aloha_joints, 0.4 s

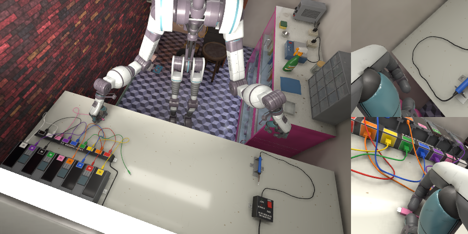R joints 0 18 34 109 18 -70 12, 485 -609 -2, 12 5 -99, 81 -58 7, 0, tips 25 43 131, 27 70 135, 9 54 88. L joints 30 18 9 111 -15 -111 39, 620 484 201, 0 1 -100, -50 -87 -1, 3, tips 24 -41 133, 27 -75 135, 9 -55 93. Torso joints 568. Base. Camera 1072 -109 1102, -50 2 -86, -4 100 5
[0.525, 0.321, 0.157, 1.940, -0.257, -1.929, 0.675, 0.02, 0.024, -0.041, 0.133, 0.027, -0.075, 0.135, 0.009, -0.055, 0.093, -0.007, 0.311, 0.585, 1.896, 0.322, -1.218, 0.204, 0.00, 0.025, 0.043, 0.131, 0.027, 0.070, 0.135, 0.009, 0.054, 0.088, 0.568, 0.000, 0.000, 0.000]

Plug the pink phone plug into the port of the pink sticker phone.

[0.525, 0.321, 0.157, 1.941, -0.257, -1.929, 0.674, 0.02, 0.024, -0.042, 0.134, 0.027, -0.075, 0.136, 0.009, -0.055, 0.094, -0.004, 0.318, 0.589, 1.915, 0.326, -1.242, 0.209, 0.00, 0.025, 0.052, 0.129, 0.029, 0.062, 0.131, 0.009, 0.054, 0.081, 0.568, 0.000, 0.000, 0.000]
